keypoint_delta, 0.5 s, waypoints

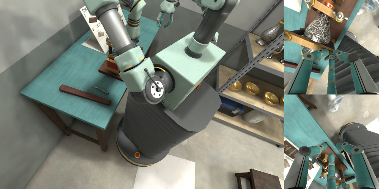R 231 492 913, 0 100 0, 10 0 -100, 28, tips 0 -22 147, 19 11 147, -19 11 147. L 25 539 675, 0 100 0, 82 0 57, 16, tips 0 14 148, 15 -8 147, -16 -9 147. Base. Camera 1522, 15 83 54, 98 -18 0

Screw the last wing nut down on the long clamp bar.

R500500499500499501500500501t500500499i499499500m500500500 L500501498490500482510500515t500484493i487508493m514508492 B500500500
